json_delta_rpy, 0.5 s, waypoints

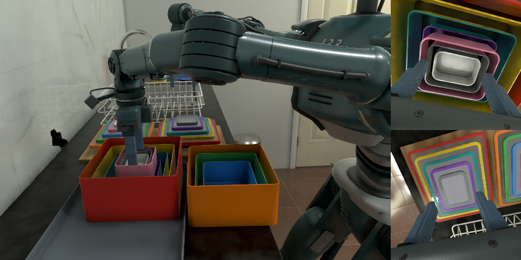R 409 -348 215, 1 0 -100, 100 0 1, 58. L 522 -24 116, -1 -1 -100, -2 -100 1, 83. Base. Camera 390 679 415, -1 -94 -33, -100 3 -3

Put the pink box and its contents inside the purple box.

{"right": {"position": {"x": -0.1, "y": 0.0, "z": -0.2}}, "left": {"position": {"x": 0.3, "y": 0.4, "z": -47.6}, "rotation": {"roll": 0.0, "pitch": -0.1, "yaw": -0.3}, "grip": 0.77}, "base": {"forward": 0.3, "left": 0.4, "turn_left": 0.0}}
